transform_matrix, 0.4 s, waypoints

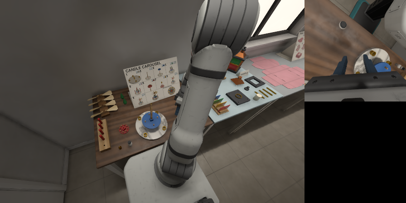R 322 -179 123, -17 20 -97, -60 76 26, 44. Base. Camera -5 123 728, 59 -22 -78, -36 -93 0
matrix: -0.786 -0.596 -0.165 0.322 -0.619 0.760 0.201 -0.179 0.006 0.260 -0.966 0.123; gripper: 0.044
base: 0.000 0.000 0.000

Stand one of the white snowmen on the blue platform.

matrix: -0.516 -0.846 0.138 0.259 -0.796 0.532 0.289 -0.236 -0.318 0.039 -0.947 0.086
